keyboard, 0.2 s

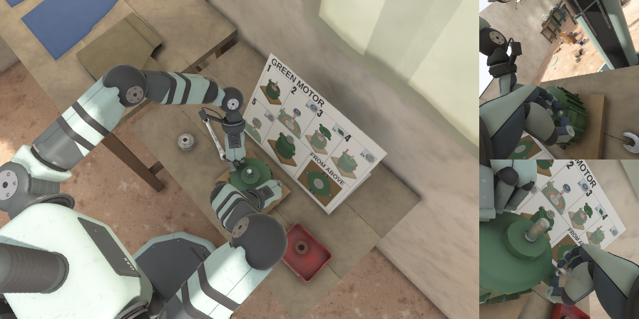R 3 1019 259, 4 100 4, 82 -6 58, 11, tips 12 22 90, 15 55 92, 6 37 55, -8 35 49. L -98 1018 367, -1 100 -7, -8 7 99, 12, tips 15 -22 91, 14 -55 92, 5 -37 55, -8 -35 49. Base. Camera 1136, -7 94 34, 100 8 0

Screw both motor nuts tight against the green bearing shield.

R> z2 thumb 2 0 0 middle 0 0 3 ring 0 -1 3 L> thumb 0 -1 0 middle 0 0 2 ring 0 1 3
